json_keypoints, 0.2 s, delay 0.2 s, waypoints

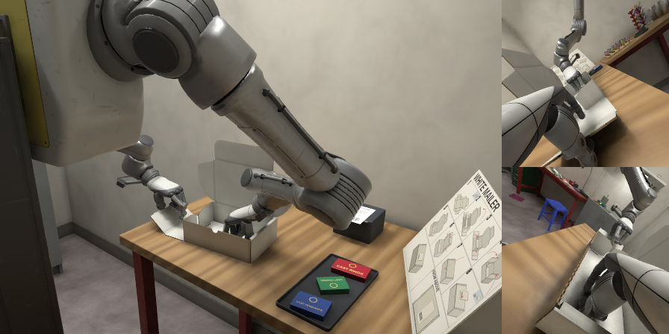R 486 -76 2, -1 2 -100, -3 100 2, 5, tips 17 35 118, 20 62 120, 7 49 67, -11 47 60. L 500 172 20, 0 -35 -94, -2 94 -35, 25, tips 15 -21 122, 17 -79 124, 7 -47 80, -11 -43 71. Base. Camera -362 -635 618, 80 49 -34, 53 -85 1
{"right": {"points": [486.9, -78.6, 121.8, 486.3, -88.0, 1.5, 485.6, -63.4, 2.1], "thumb": [17.4, 34.5, 118.5], "index": [19.7, 62.2, 119.6], "middle": [7.0, 48.6, 67.5], "ring": [-10.8, 46.6, 60.2]}, "left": {"points": [499.1, 214.8, 131.9, 499.2, 193.7, 11.6, 500.1, 151.3, 27.6], "thumb": [14.9, -21.5, 122.2], "index": [17.2, -78.8, 123.8], "middle": [7.0, -47.2, 80.2], "ring": [-11.1, -43.4, 71.2]}, "base": [0.0, 0.0, 0.000]}

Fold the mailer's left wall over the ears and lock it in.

{"right": {"points": [485.7, -79.3, 109.1, 484.3, -86.8, -11.2, 483.5, -64.2, -10.5], "thumb": [17.4, 37.5, 120.4], "index": [19.4, 63.3, 121.5], "middle": [7.0, 48.3, 68.1], "ring": [-10.8, 45.8, 60.8]}, "left": {"points": [499.2, 183.2, 156.2, 500.1, 168.4, 35.2, 500.9, 127.3, 47.9], "thumb": [15.0, -22.9, 122.1], "index": [16.9, -78.0, 123.7], "middle": [7.0, -47.2, 80.3], "ring": [-11.0, -43.3, 70.8]}}
